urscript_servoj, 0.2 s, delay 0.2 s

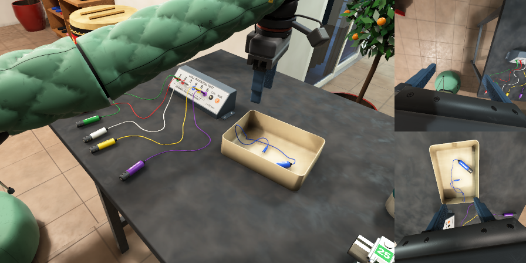R joints 71 57 -49 59 67 -104 63, 873 -760 171, 0 0 -100, -92 -38 0, 62. L joints 100 17 -86 80 98 -98 64, 854 -66 309, 0 0 -100, 0 -100 0, 110. Torso joints 608. Camera 463 -1072 455, 47 62 -63, 80 -60 1
servoj([1.2321, 0.9944, -0.8509, 1.0297, 1.1771, -1.8221, 1.0937]) # right
rq_move(112) # right
servoj([1.7434, 0.2982, -1.5050, 1.3988, 1.7070, -1.7070, 1.1164]) # left
rq_move(0) # left
set_torso([0.608])

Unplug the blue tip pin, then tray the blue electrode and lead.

servoj([1.1003, 1.0268, -0.8174, 1.1346, 1.1991, -1.7606, 1.2736]) # right
rq_move(189) # right
